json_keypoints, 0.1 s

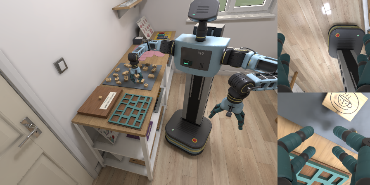R 261 -419 77, 0 0 -100, -74 67 0, 28, tips 19 -22 131, 19 22 131, -19 22 131, -19 -22 131. L 431 286 181, 0 0 -100, 0 -100 0, 112, tips 19 66 131, 19 -66 131, -19 -66 131, -19 66 131. Base. Camera 1006 268 777, -57 -52 -64, -60 79 -12
{"right": {"points": [260.3, -419.2, 197.0, 278.3, -435.2, 77.0, 242.9, -403.0, 77.0], "thumb": [18.6, -22.1, 131.2], "index": [18.6, 22.0, 130.9], "middle": [-18.6, 22.0, 130.9], "ring": [-18.6, -21.9, 130.9]}, "left": {"points": [431.0, 286.5, 300.7, 430.8, 220.5, 180.8, 430.8, 352.2, 180.7], "thumb": [18.6, 66.1, 131.0], "index": [18.6, -66.1, 131.0], "middle": [-18.6, -66.1, 131.0], "ring": [-18.6, 66.1, 131.0]}, "base": [0.0, 0.0, 0.000]}

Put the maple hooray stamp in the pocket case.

{"right": {"points": [276.0, -454.2, 197.0, 297.8, -467.3, 77.0, 254.5, -440.8, 77.0], "thumb": [18.6, -23.7, 131.2], "index": [18.6, 23.7, 130.8], "middle": [-18.6, 23.7, 130.8], "ring": [-18.6, -23.7, 130.8]}, "left": {"points": [431.0, 286.4, 300.7, 430.9, 220.4, 180.8, 430.8, 352.1, 180.6]}, "base": [0.0, 0.1, 0.000]}
